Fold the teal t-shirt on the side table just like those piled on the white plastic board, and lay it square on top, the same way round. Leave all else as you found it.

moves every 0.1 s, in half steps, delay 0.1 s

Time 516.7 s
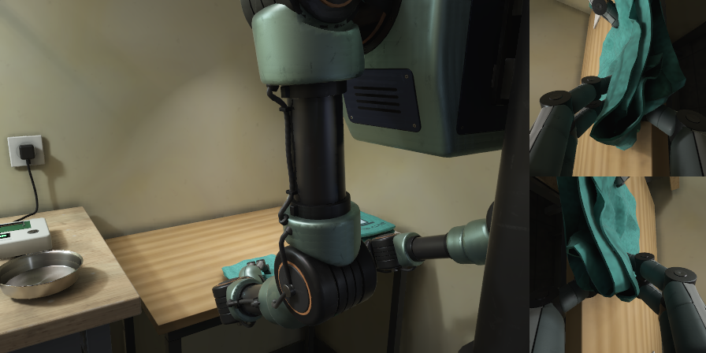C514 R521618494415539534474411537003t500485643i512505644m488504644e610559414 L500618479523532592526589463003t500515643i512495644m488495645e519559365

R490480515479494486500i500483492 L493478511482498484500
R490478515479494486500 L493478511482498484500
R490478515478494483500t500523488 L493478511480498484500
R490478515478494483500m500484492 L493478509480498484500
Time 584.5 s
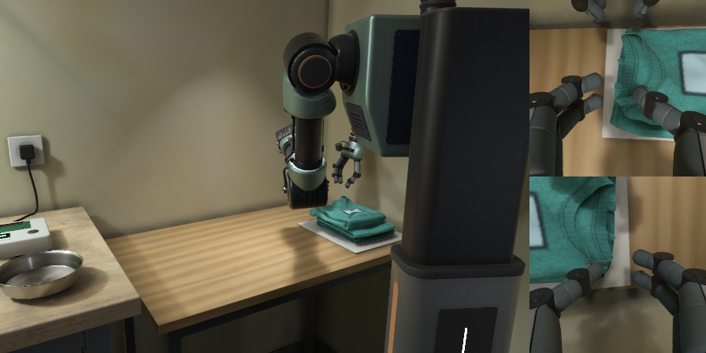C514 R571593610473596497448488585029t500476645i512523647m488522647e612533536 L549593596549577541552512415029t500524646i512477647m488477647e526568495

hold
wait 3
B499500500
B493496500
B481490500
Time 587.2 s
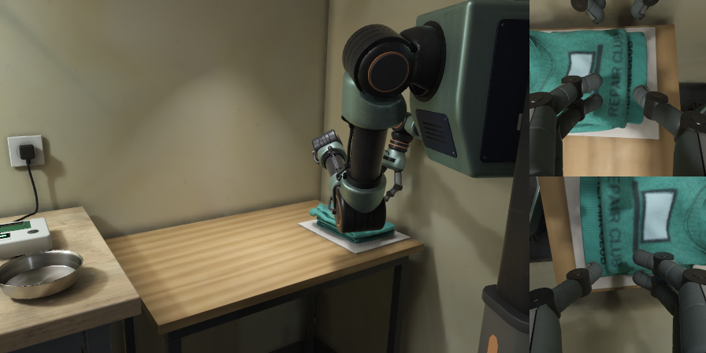C514 R594593572473596497448488585029t500476645i512523647m488522647e636533497 L572593558549577541552512415029t500524646i512477647m488477647e550568457

R501510492502500500500 L503508494504500502500
R501516492504500502500 L503514494506500503500
R501518492 L501516494506500503500
R503520492504500502500 L503520494506500505500
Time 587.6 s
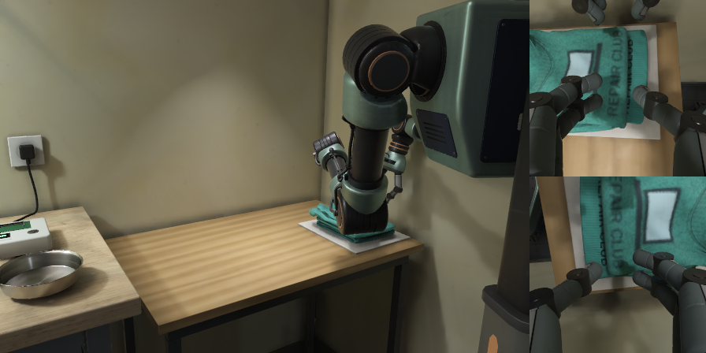C514 R594596571472596499448486584029t500476645i512523647m488522647e636536496 L572596557547577543551515416029t500524646i512477647m488477647e551569454

R501524492504500502500 L503520494506500505500
R501524492504500502500 L503524494507500505500
R501524492504500502500 L500524496507498505500
R503526492506500503500 L502526496507498505500
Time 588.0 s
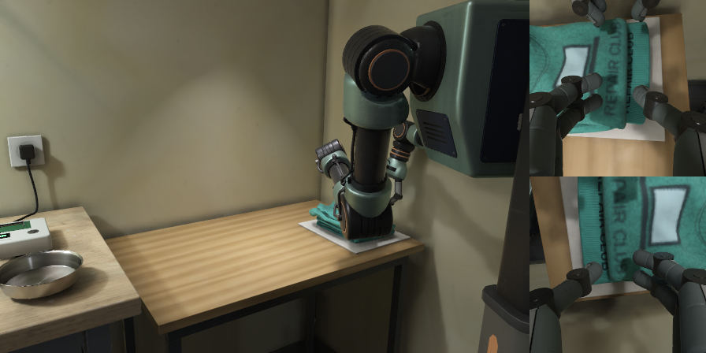C514 R594601570471596501448484584029t500476645i512523647m488522647e636540493 L572600556545577546551521416029t500524646i512477647m488477647e552570451

R503526492506500503500 L503526494506500505500
R501526494504500502500 L502526496506500505500
R500522496504500502500 L500524496506500505500
R500522496504500502500 L500524496506500503500
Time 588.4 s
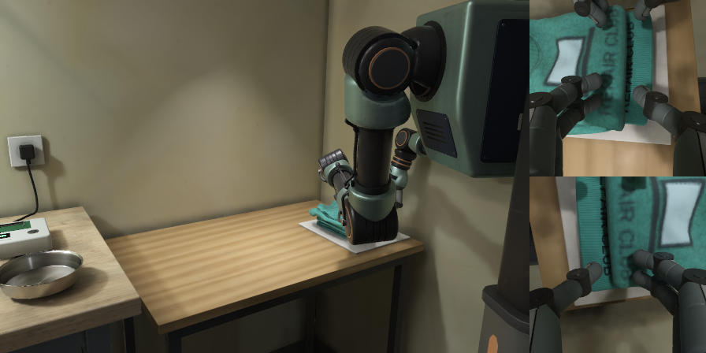C514 R594606569469595504449480584029t500476645i512523647m488522647e637542492 L573605556542576549551525417029t500524646i512477647m488477647e554571448

R501520494504500502500 L500524498504500502500
R500516496504500502500 L502520498504500502500
R502514496 L502516498
hold
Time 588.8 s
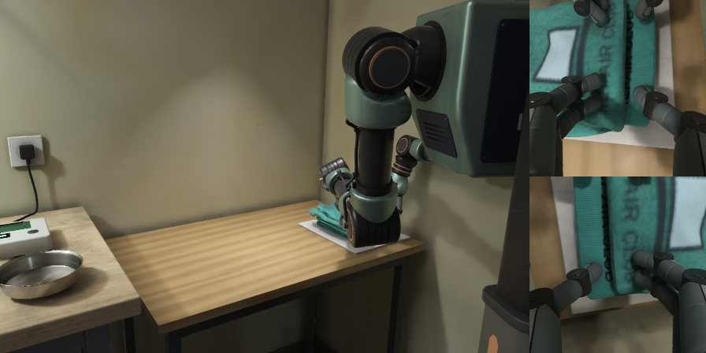C514 R594611569468594506449477583029t500476645i512523647m488522647e637544490 L573611556541575552550529418029t500524646i512477647m488477647e554572446

Rm500501500
Lt500501500
hold
hold
L500500498
hold
hold
Lt500501500
hold
hold
Ri500501500
Rm500501501
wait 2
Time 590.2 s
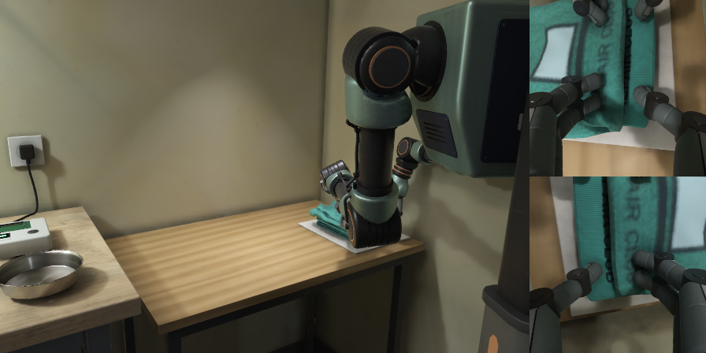C514 R594612569468594506449477583030t500476645i512523647m488523647e637545490 L573612556541575552550529418030t500524645i512477647m488477647e554572446

hold
R498500500t500504500i500495500m500495500 L498500502t500496500i500505500m500505500
R498498502m500494500 L498500504t500495500
R498498504t500504500i500495500m500494500 L497498506i500505500m500505500
R498500504t500504500i500495500m500494500 L498498504t500495500i500505500m500505500
R498498504t500504500i500495500m500494500 L498498504t500495500i500505500m500505500
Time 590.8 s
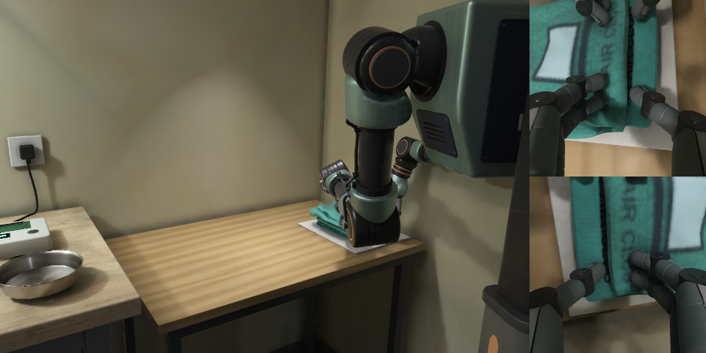C514 R594611570468594506449477583021t500480645i512519647m488518647e637543492 L572611557541575552550529418021t500519645i512482647m488481647e554571447

R498498504t500504500i500495500m500495500 L498498504t500495500i500505500m500505500
R498500502500500500500t500504500i500495500m500494500 L498498504t500495500i500505500m500505500
R498500502t500504500i500495500m500494500 L498500504t500495500i500505500m500505500
Rt500505500i500495500m500494500 L498500504t500495500i500505500m500506500
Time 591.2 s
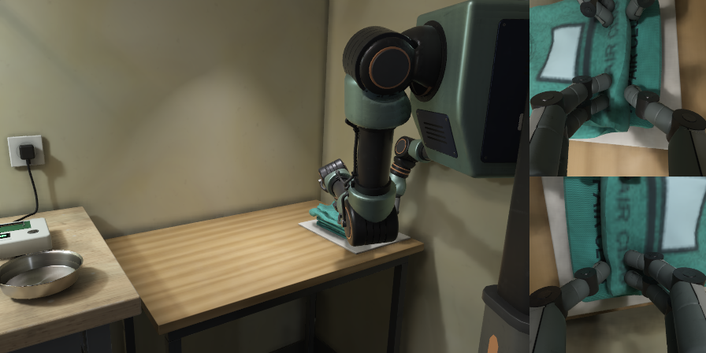C514 R593611571468594507449477583012t500484645i512513647m488513647e637541493 L572611558541575552550529418012t500515646i512487647m488485647e553571448

R500500498t500505500i500495500m500494500 Lt500495500i500505500m500506500
Rt500505500i500494500m500493499 Lt500494500i500506500m500506500
Rt500506500i500494500m500498499 Lt500494499i500506499m500507499
Rt500501499i500493499 Lt500495499i500507499m500502499
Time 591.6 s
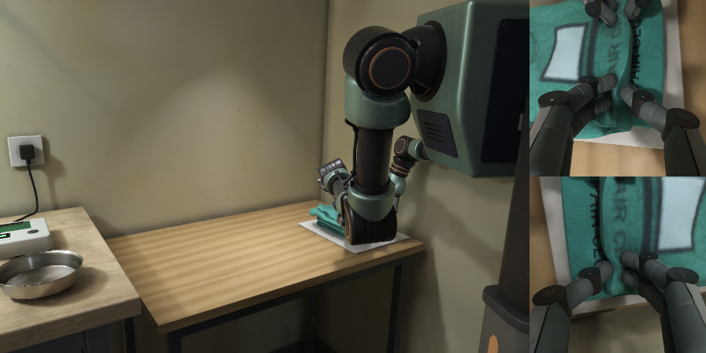C514 R593611572468594507449476583006t500487646i512510647m488510648e637540494 L571611558541575552550529418004t500511647i512492647m488488648e553571449

Ri500492499 Lt500498499i500507499
Rt500505498i500495498m500496499 Lt500495498i500504498m500505498
Rt500511497i500493497m500493498 Lt500490496i500506497m500508498
Rt500515495i500491495m500490496 Lt500486494i500508495m500511496
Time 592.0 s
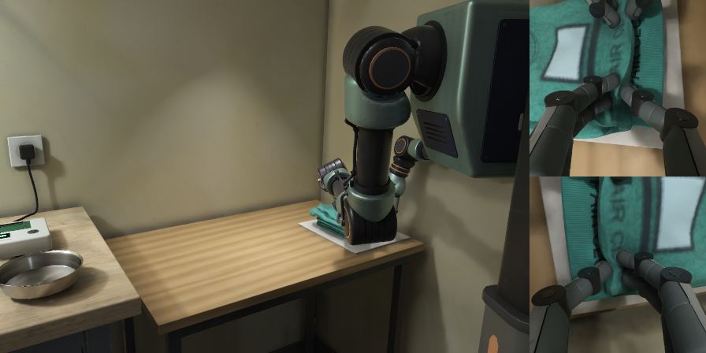C514 R593611572468594507449476583006t500486646i512507648m488510647e637540494 L571611558541575552550529418003t500512647i512494648m488488647e553571449

Rt500514494i500489494m500489495 Lt500485493i500510495m500512495
Ri500491496
hold
Rm500490496 Lm500512496
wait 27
R500498496 L500498498
R500492496 L500492498498500500500
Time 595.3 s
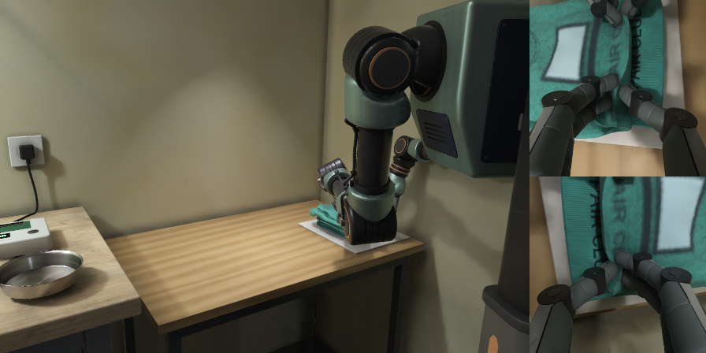C514 R593611572468594507449476583000t500491645i512505647m488509647e637540493 L571611558541575552550529418002t500510647i512493648m488489648e553571449

R500486496498500498500 L500488498496500498500
R500482498496500498500 L500482498494500497500
R500478498 L500478498494500497500
R502476496496500500500 L500476500496500498500
